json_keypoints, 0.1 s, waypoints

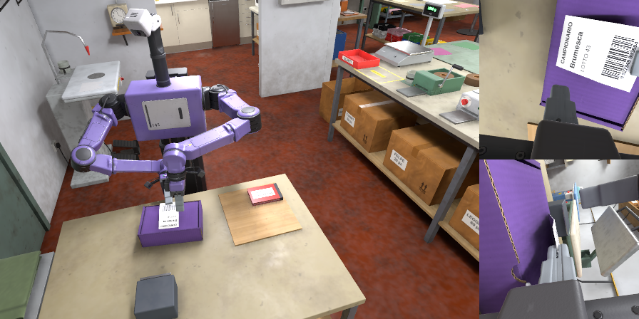R 482 -5 104, 98 11 -14, 14 0 99, 0. L 565 50 149, 25 -6 -97, -97 0 -25, 0. Base. Camera 1404 217 962, -80 6 -59, 11 99 -4
{"right": {"points": [363.4, -18.3, 120.8, 480.2, -5.3, 94.4, 483.0, -5.2, 114.6]}, "left": {"points": [534.7, 56.6, 264.8, 554.9, 50.0, 146.2, 574.3, 50.1, 151.2]}, "base": [0.0, 0.0, 0.000]}

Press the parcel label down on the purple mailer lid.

{"right": {"points": [360.4, -18.2, 107.8, 477.2, -5.1, 81.4, 480.0, -5.1, 101.2]}, "left": {"points": [553.1, 5.4, 215.4, 574.6, 1.5, 96.9, 593.9, 1.6, 102.1]}}
